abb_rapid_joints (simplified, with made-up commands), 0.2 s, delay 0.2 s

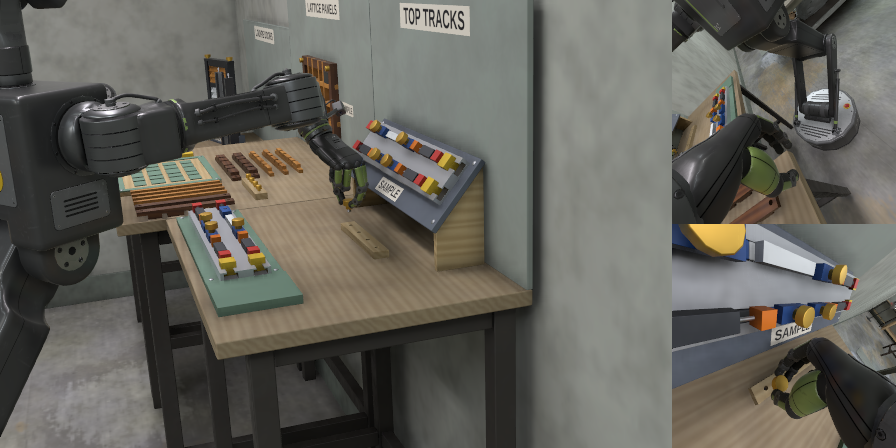R joints 94 21 -103 64 72 -108 134, 582 -241 68, 0 0 -100, -6 -100 0, 17, tips 15 30 124, 24 62 125, 6 62 125, -10 40 59, -21 40 53. L joints 88 62 -92 86 125 -97 -106, 403 321 65, 0 0 -100, 66 75 0, 30, tips 15 -24 124, 24 -69 125, 6 -70 125, -10 -40 66, -21 -39 60. Torso joints 384. Base. Camera -781 -1276 516, 75 59 -28, 60 -80 -6
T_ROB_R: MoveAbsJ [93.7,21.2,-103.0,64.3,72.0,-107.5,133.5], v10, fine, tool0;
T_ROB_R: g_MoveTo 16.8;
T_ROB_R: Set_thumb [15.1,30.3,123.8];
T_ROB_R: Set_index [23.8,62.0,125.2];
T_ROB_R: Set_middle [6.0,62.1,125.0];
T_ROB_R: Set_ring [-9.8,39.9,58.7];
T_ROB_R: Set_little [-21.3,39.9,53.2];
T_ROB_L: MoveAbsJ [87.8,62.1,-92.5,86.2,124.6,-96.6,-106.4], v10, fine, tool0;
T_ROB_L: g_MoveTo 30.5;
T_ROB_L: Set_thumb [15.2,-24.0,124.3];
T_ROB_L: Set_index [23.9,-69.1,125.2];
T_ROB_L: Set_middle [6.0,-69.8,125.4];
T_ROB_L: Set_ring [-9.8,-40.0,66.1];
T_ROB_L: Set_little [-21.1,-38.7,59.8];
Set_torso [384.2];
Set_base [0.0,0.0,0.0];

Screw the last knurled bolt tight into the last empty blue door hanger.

T_ROB_R: MoveAbsJ [97.5,24.0,-104.7,78.1,70.2,-103.6,127.5], v300, fine, tool0;
T_ROB_R: g_MoveTo 2.5;
T_ROB_R: Set_thumb [16.2,42.6,120.2];
T_ROB_R: Set_index [22.9,54.9,123.3];
T_ROB_R: Set_middle [5.8,56.1,123.0];
T_ROB_R: Set_ring [-9.8,41.2,56.6];
T_ROB_R: Set_little [-21.5,41.4,51.2];
T_ROB_L: MoveAbsJ [87.9,62.0,-92.5,86.1,124.6,-96.6,-106.4], v10, fine, tool0;
T_ROB_L: Set_thumb [15.3,-23.9,124.3];
T_ROB_L: Set_index [23.9,-68.9,125.2];
T_ROB_L: Set_middle [5.9,-69.8,125.4];
T_ROB_L: Set_ring [-9.8,-40.0,66.0];
T_ROB_L: Set_little [-20.9,-38.7,59.8];
